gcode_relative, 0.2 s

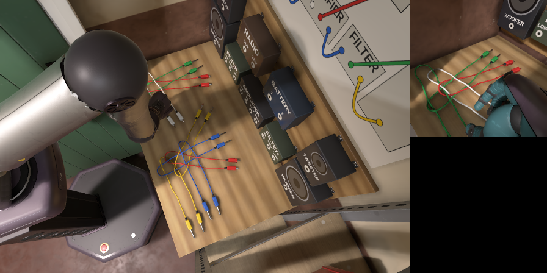R 405 171 73, -22 37 -90, 88 48 -2, 12, tips 15 27 125, 15 65 125, 6 44 75, -10 40 66, -22 39 59. Base. Camera 404 -234 892, 15 27 -95, 92 -38 4

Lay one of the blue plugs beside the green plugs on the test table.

G91 G1 X4.0 Y-4.6 Z3.3 A1.2 B4.8 C-3.4 S12.0
